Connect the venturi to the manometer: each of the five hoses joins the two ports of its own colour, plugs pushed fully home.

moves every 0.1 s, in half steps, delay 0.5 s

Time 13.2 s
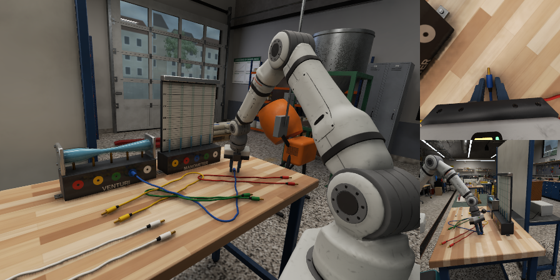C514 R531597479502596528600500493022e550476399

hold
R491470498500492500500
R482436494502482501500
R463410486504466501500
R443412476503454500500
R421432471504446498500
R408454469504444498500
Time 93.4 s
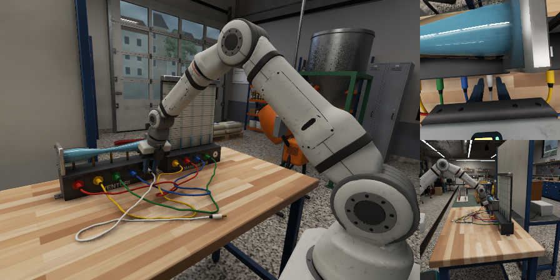C514 R442587440475594522574504567026e515478378

R540428455495522506500
R538450454488542509500
R540466452487554510500
R546468447490560510500
R553472438491562508500
R556480435491562508500
R559488434495562506500
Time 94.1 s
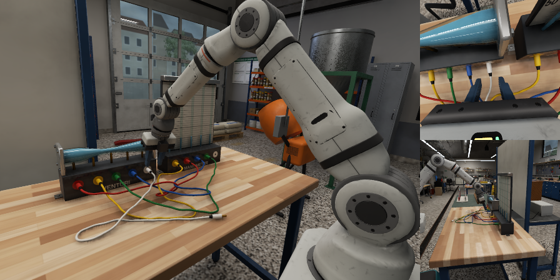C514 R448576433475594522581508559038e521469372

R563494432496564505500
R564500431498564503500
R564504434497564500500
R566510438500564497500
R566514438499564494500
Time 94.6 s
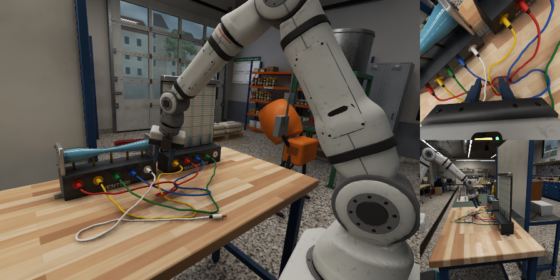C514 R461569419480594527598518509038e531458360

R565520439499564492500
R564522444497564490500
R562528449496564489500
R560530455493564489500
R555532462491560488500
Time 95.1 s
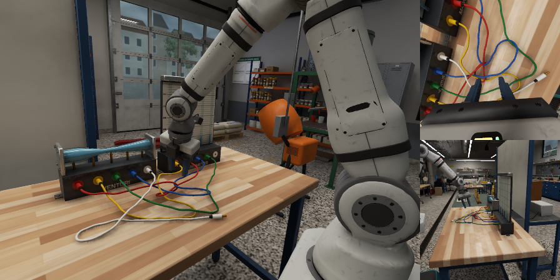C514 R475570404494594533590519461038e539452349

R550532468489556489500
R538530477486548492500
R529526485488538496500
R526526492492524497500
R526526495497512498500
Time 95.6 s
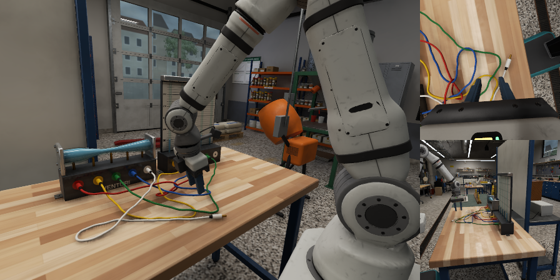C514 R493576389521594525553511416038e537452346

R517518498498504499500
R506508499
hold
hold
hold
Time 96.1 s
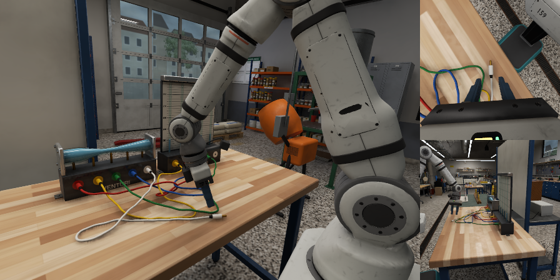C514 R502584385532594508522501402038e533455351

R515522504500502500480
R531544506499504502500
R532552507
R521542506500502500500
R512528501
R504516501
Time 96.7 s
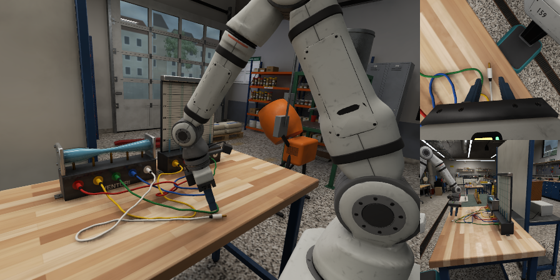C514 R503586384533594507521500402038e532455352

R494506498
R485502496
R485502496
R493504499
hold
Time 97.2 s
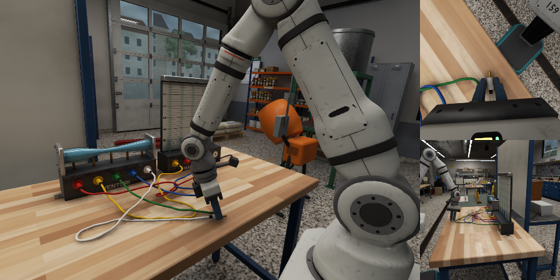C514 R509596386533594506519500402018e528459358

hold
R497504500499500502482
hold
hold
hold
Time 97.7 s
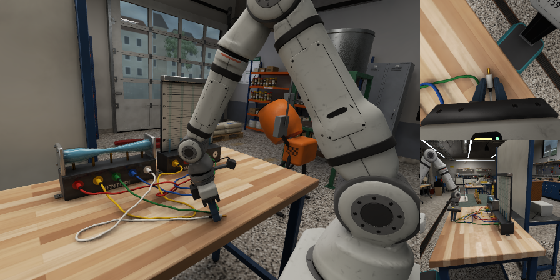C514 R507597385533594506519500402018e526460358

R500504497500500500500
hold
hold
hold
R502472507502494501500
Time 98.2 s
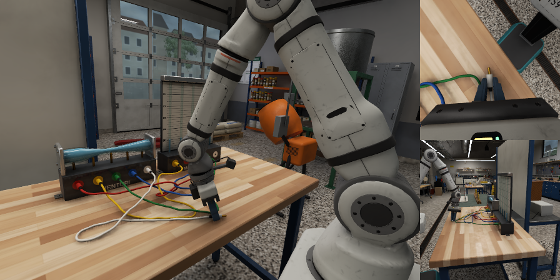C514 R507597385533594506519500402012e526460358

R504440518504484501500
R509422535508468503500
R511426551510452503500
R510434571511442506500
R511440587509438507500
R517446602508436506500
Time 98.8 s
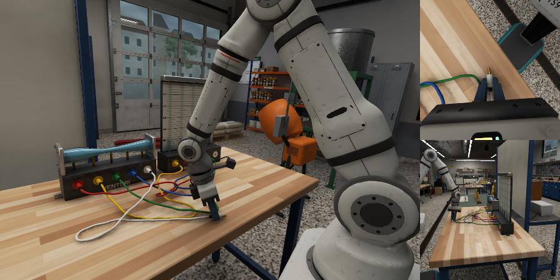C514 R507595386533594507520500402012e527459357

R517454612506436505500
R519464619505438504500
R519470626503438502500
R521480630503440500500
R519486632502440497500
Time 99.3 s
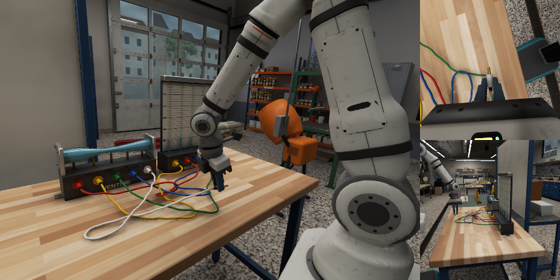C514 R509578400521594525557509419012e544451350

R519494632502442494500
R519500632502442494500
R518510630503440492500
R515516631506440489500
R511524625507438485500
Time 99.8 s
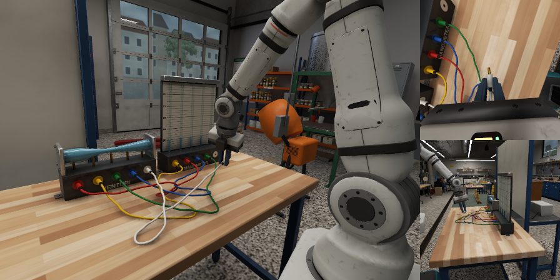C514 R514569431501594534591513461012e553450355

R508530617508438483500
R505538605508440483500
R501540590509444482500
R496538568508452483500
R493534548507464485500
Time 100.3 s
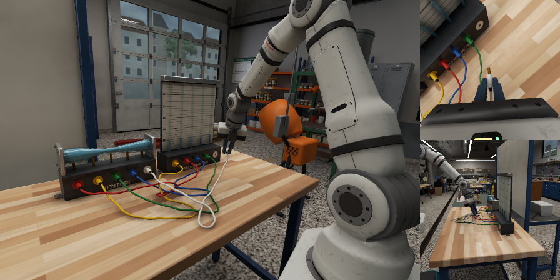C514 R518569464489594533599507511012e553458375

R491536534506476489500
R489538527503486492500
R491526515
hold
hold
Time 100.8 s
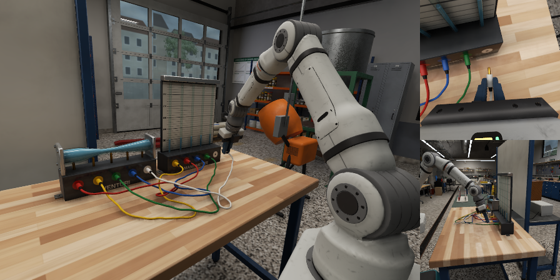C514 R519578489487593533582492557012e551472395

R501498498
hold
R498502503
R494506508
R489508511
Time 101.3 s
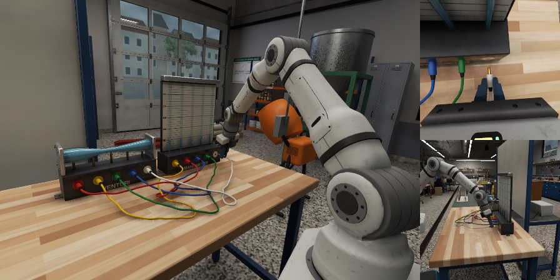C514 R517585494488593534574486566012e549479401

R487508513
R486504515
R484500518
R481498521
R479500524
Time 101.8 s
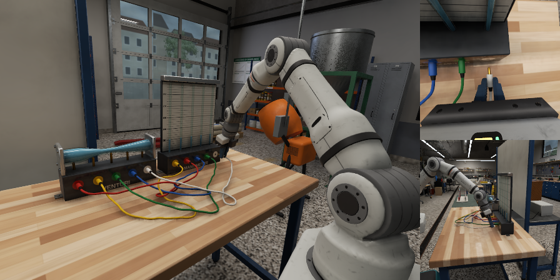C514 R517586495488593534574486566012e548479401

R475498526
R472498529
R472500529
R476500524505498504500
R485498516
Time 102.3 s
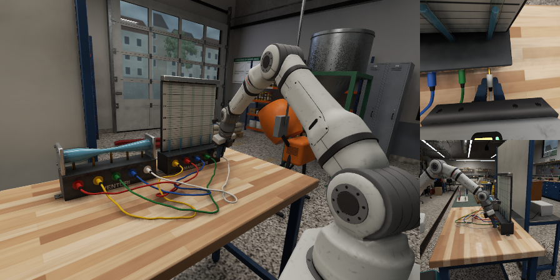C514 R513587499488594533574486566012e546483404

R496498502
R501498496
hold
R501498496
hold
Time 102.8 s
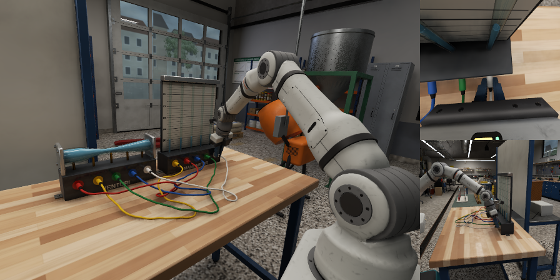C514 R511587501490595531574486566012e544488407

hold
R500498497500500500514
R498498499
hold
hold
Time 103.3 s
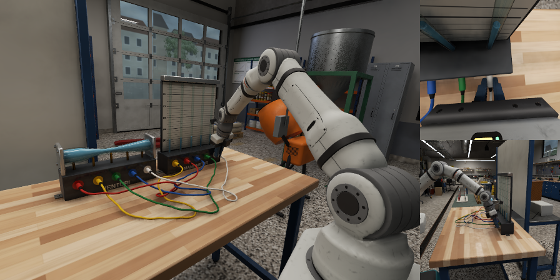C514 R511587501488593534574486566012e545485405

hold
R504464482499500502540
R503428464499500502540
R497402442499500504540
R488406427498500503540
R478414417495500504540
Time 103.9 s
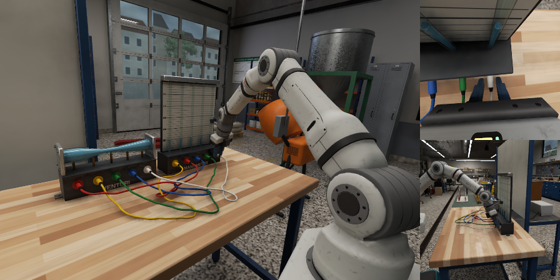C514 R511587501488593534574485566026e545485405

R472420409495500504540
R467426406495500504539
R462432402495500504500
R458436401495500504500
R455440399495498504500
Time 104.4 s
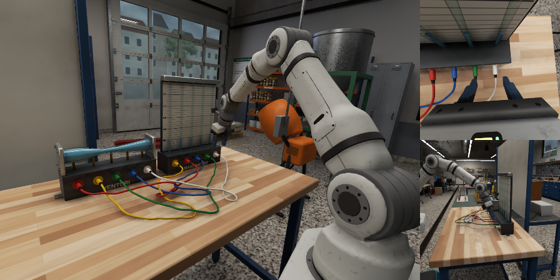C514 R510570491486593533574488566062e547473394

R455444399495498504500
R455448399494500505500
R455448399494500505500
R455448402492500504500
R461452417
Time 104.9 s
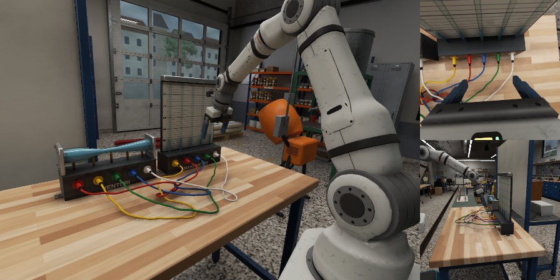C514 R502552467483594530575492566107e549458374

R472460435496500502500
R485478463
hold
R499500502
hold
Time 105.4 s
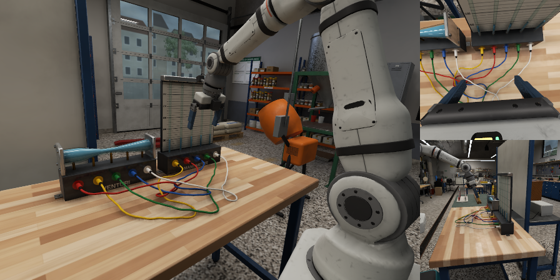C514 R491538442480595525575498567110e553450356

hold
hold
hold
hold
hold
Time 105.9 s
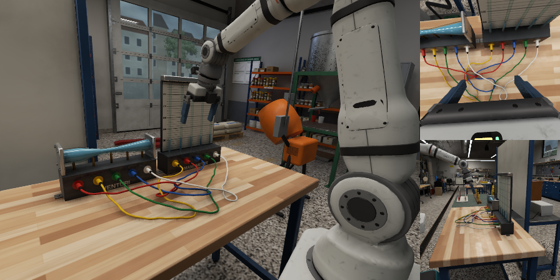C514 R487533433479595524575500567110e555448350

hold
hold
hold
hold
hold
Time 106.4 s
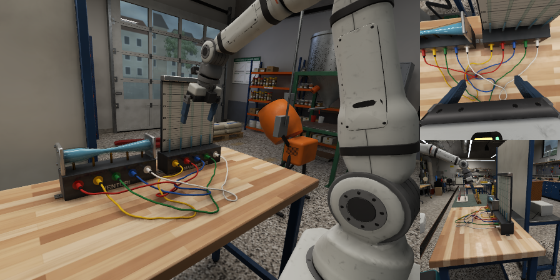C514 R487533433479595523575500567110e555448350

hold
hold
hold
hold
hold
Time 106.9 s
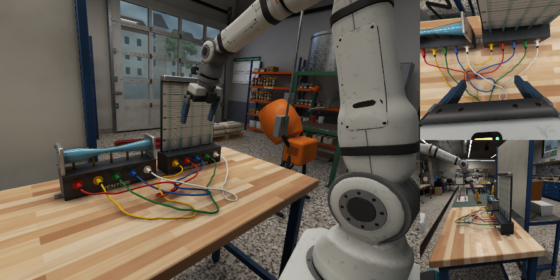C514 R487533433479595523575500567110e555448350

done
